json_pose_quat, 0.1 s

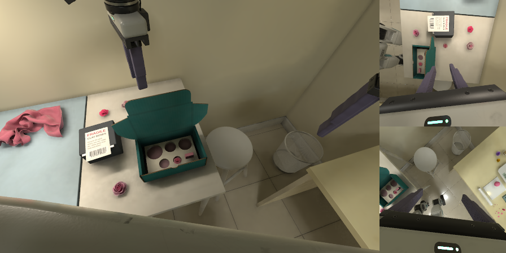R 313 -276 318, 13 -6 -99, -42 -91 0, 128. L 493 196 267, -5 5 -100, 80 60 -1, 45. Base. Head 7 55. Camera 142 9 570, 57 7 -82, 13 -99 0
{"right": {"position": [0.313, -0.276, 0.318], "rotation": [0.014, 0.974, -0.217, 0.067], "gripper": 0.128}, "left": {"position": [0.493, 0.196, 0.267], "rotation": [0.035, -0.447, -0.894, -0.011], "gripper": 0.045}, "base": [0.000, 0.000, 0.000], "head": [0.127, 0.962]}

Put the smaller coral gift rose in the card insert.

{"right": {"position": [0.312, -0.276, 0.318]}, "left": {"position": [0.511, 0.230, 0.219], "rotation": [0.032, -0.361, -0.932, -0.011]}}
